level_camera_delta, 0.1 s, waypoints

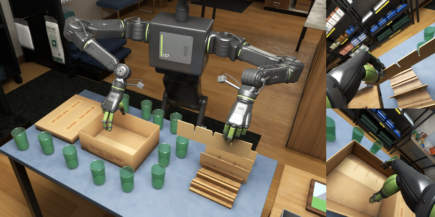R -184 828 1016, 3 100 5, -48 6 -87, 96, tips 15 -12 123, 24 106 124, 7 106 125, -10 40 66, -22 39 59. L 258 695 779, -5 100 -1, 44 3 90, 0, tips 15 -39 124, 24 -52 126, 6 -52 125, -10 -43 56, -22 -42 51. Base. Camera 981, 2 60 80, 100 -3 0

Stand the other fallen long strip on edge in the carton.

R499503477499501500493t500507501i500493501m500494500r501500499l500500499 L500500500t501488496i498506497m500506497r500500500l500500500 B499500500
